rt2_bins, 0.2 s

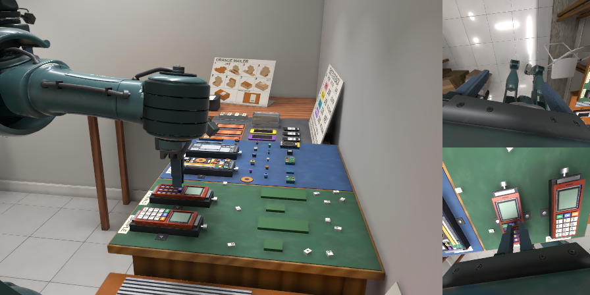R 306 -365 57, 1 0 -100, -93 -36 -1, 13. L 313 162 269, 0 0 -100, 0 -100 0, 110. Base. Camera -349 -828 428, 83 44 -34, 47 -88 0

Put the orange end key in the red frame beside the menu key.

0 126 126 126 129 127 122 231 128 128 128 128 128 128 0 128 128 128
